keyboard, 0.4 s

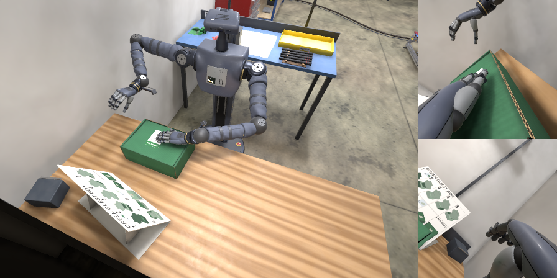R -460 756 840, -45 61 -65, -13 -77 -63, 85, tips 15 -3 125, 21 97 126, 4 97 126, -12 97 121, -28 96 107. L -164 893 711, -29 95 9, 89 31 -33, 28, tips 56 -104 74, 28 -141 100, 7 -152 103, -18 -144 97, -40 -124 84. Base. Camera 962, 2 76 65, 100 -2 0

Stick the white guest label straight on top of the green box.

R> x1 L> a5 r7 s12 x3 index -1 -1 -1 middle -1 0 -1 ring 0 -1 0 little 0 2 1
